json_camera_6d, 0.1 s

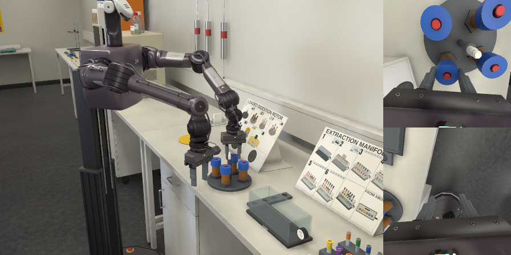R 29 196 1415, 2 95 32, -66 25 -70, 53. L 196 138 1792, 2 95 32, -99 7 -14, 46. Base. Camera 810, -2 -95 -32
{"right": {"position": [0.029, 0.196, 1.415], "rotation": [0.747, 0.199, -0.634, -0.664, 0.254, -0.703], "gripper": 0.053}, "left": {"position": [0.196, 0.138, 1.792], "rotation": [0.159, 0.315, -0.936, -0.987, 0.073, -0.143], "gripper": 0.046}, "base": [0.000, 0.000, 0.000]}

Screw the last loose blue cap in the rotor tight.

{"right": {"position": [0.029, 0.196, 1.415], "rotation": [0.747, 0.200, -0.634, -0.664, 0.254, -0.703], "gripper": 0.053}, "left": {"position": [0.196, 0.138, 1.792], "rotation": [-0.180, 0.322, -0.929, -0.983, -0.036, 0.178], "gripper": 0.036}, "base": [0.000, 0.000, 0.000]}
